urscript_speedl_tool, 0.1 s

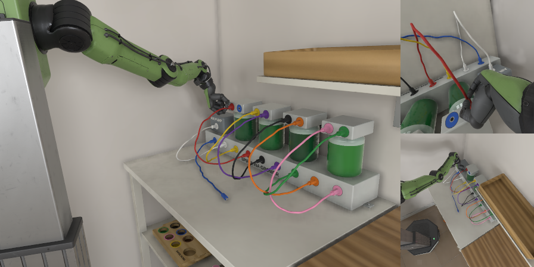R 110 278 1312, 86 45 -24, -30 83 47, 0, tips 20 35 105, 19 55 106, 7 44 64, -10 42 57. Base. Camera 508, -2 28 96, 100 6 0

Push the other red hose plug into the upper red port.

speedl(in_tool([0.027, 0.014, -0.013, 0.08, 0.01, -0.10]), a=5)
rq_move(255)
set_thumb([0.000, 0.000, 0.000])
set_index([0.000, 0.000, 0.000])
set_middle([0.000, 0.000, 0.000])
set_ring([0.000, 0.000, 0.000])
set_base([0.000, 0.000, 0.00])
